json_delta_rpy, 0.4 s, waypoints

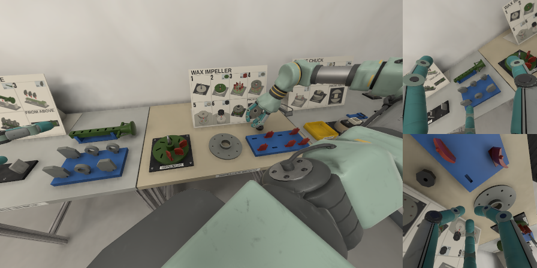R 303 -545 108, 24 22 -95, 14 96 25, 22, tips 0 -19 147, 16 9 147, -17 9 146. L 465 123 349, 73 -56 -40, -61 -79 0, 142, tips 0 82 147, 71 -41 147, -71 -41 147. Base. Head -40 46. Camera 86 -53 519, 54 -44 -72, -64 -77 0

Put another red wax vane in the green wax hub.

{"right": {"position": {"x": -61.6, "y": -82.6, "z": -2.0}, "rotation": {"roll": 6.9, "pitch": 16.1, "yaw": -43.6}, "grip": 0.16, "thumb": {"thumb_x": 0.0, "thumb_y": -0.3, "thumb_z": -0.4}, "index": {"index_x": 0.3, "index_y": 0.1, "index_z": 0.1}, "middle": {"middle_x": -0.2, "middle_y": 0.5, "middle_z": -0.2}}, "left": {"position": {"x": 0.1, "y": 0.1, "z": 0.0}}}
